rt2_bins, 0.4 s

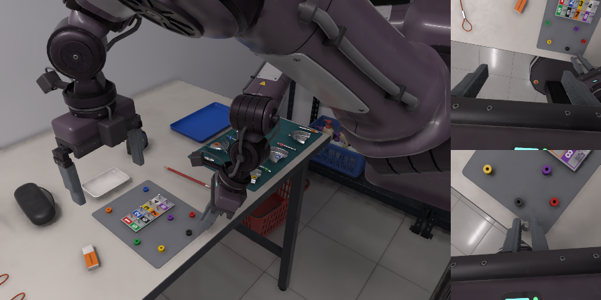R 419 161 33, 36 26 -90, 59 -81 0, 13. L 464 344 261, 0 0 -100, 0 -100 0, 110. Camera 56 604 609, 48 -68 -56, -82 -57 0

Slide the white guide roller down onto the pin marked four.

0 179 124 151 120 139 128 254 128 128 128 128 128 128 0
